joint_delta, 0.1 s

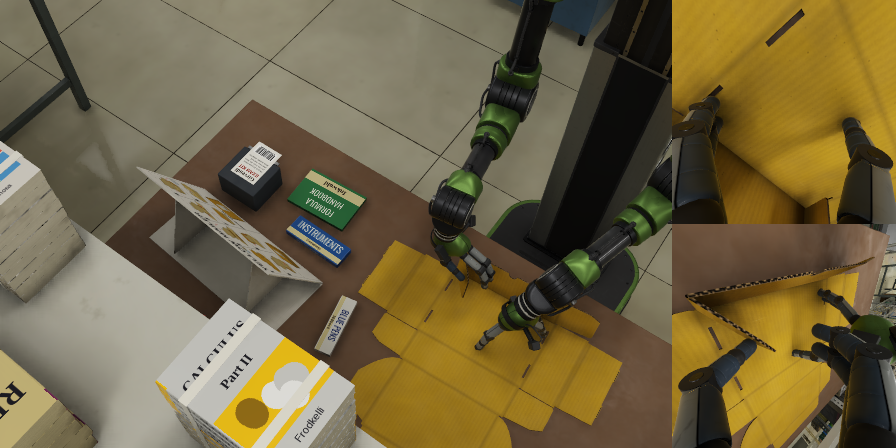R joints -10 5 93 -2 -97 -81, 487 -66 93, 1 61 -79, -2 79 61, 61, tips 0 -40 145, 12 38 147, -12 38 147. L joints -15 5 80 19 -49 150, 525 73 15, 0 0 -100, 79 -61 0, 126, tips 0 75 145, 12 -76 146, -12 -76 146. Torso joints 734. Base. Camera 1323 248 1730, -40 -34 -85, -61 79 -3

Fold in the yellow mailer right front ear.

R450469521500510496498t500501500i500501500m500501500 L502501472513525486493t500501500i500512504m500512505 T499 B500500500
